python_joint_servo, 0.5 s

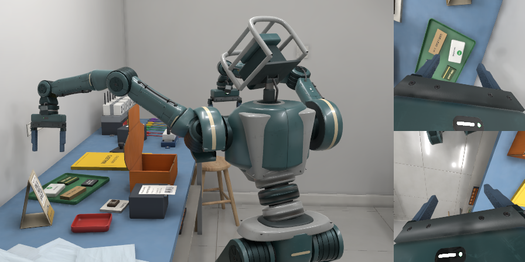R joints 115 14 -89 88 -66 97 -104, 417 -1 213, 0 0 -100, 0 100 0, 110. L joints -38 138 -34 47 -18 82 -72, 344 698 169, -20 9 -98, 39 92 1, 88. Torso joints 271. Base. Camera -1219 651 590, 92 -30 -24, -31 -95 -1
right.servo_j([2.007, 0.243, -1.561, 1.540, -1.149, 1.693, -1.814])
right.gripper.move(0.110)
left.servo_j([-0.660, 2.403, -0.596, 0.825, -0.312, 1.430, -1.249])
left.gripper.move(0.088)
torso.move(0.271)
base.move(0.000, 0.000, 0.000)

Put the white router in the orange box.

right.servo_j([2.007, 0.244, -1.561, 1.541, -1.149, 1.693, -1.814])
left.servo_j([-0.749, 2.364, -0.565, 0.963, -0.303, 1.221, -1.204])
left.gripper.move(0.075)
